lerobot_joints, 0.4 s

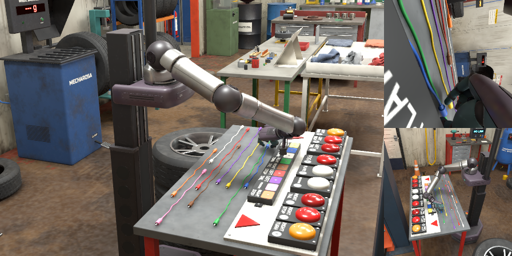R joints 20 110 69 62 142 -82 12, 438 248 15, -14 69 -71, -99 -5 14, 13, tips 14 27 123, 15 66 126, 6 44 73, -10 40 66, -22 40 59. Torso joints 878. Base. Camera 877 -1640 764, -37 87 -33, 92 38 -2
{"j1.pos": 19.7, "j2.pos": 109.7, "j3.pos": 69.4, "j4.pos": 62.2, "j5.pos": 142.3, "j6.pos": -81.6, "j7.pos": 12.0, "grip.pos": 13, "thumb_x.pos": 13.8, "thumb_y.pos": 27.2, "thumb_z.pos": 123.4, "index_x.pos": 15.3, "index_y.pos": 65.8, "index_z.pos": 125.6, "middle_x.pos": 6.4, "middle_y.pos": 43.6, "middle_z.pos": 73.0, "ring_x.pos": -9.8, "ring_y.pos": 39.8, "ring_z.pos": 66.3, "little_x.pos": -21.8, "little_y.pos": 39.7, "little_z.pos": 58.8, "t1.pos": 878.0, "forward.pos": 0.0, "left.pos": 0.0, "turn_left.pos": 0.0}

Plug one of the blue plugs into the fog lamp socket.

{"j1.pos": 21.2, "j2.pos": 107.0, "j3.pos": 70.4, "j4.pos": 66.1, "j5.pos": 143.2, "j6.pos": -81.6, "j7.pos": 14.9, "grip.pos": 14, "thumb_x.pos": 16.2, "thumb_y.pos": 26.8, "thumb_z.pos": 124.5, "index_x.pos": 15.2, "index_y.pos": 65.4, "index_z.pos": 125.5, "middle_x.pos": 6.3, "middle_y.pos": 43.7, "middle_z.pos": 73.3, "ring_x.pos": -9.9, "ring_y.pos": 39.9, "ring_z.pos": 65.6, "little_x.pos": -21.2, "little_y.pos": 39.2, "little_z.pos": 59.4, "t1.pos": 878.0, "forward.pos": -0.1, "left.pos": 0.1, "turn_left.pos": 0.0}
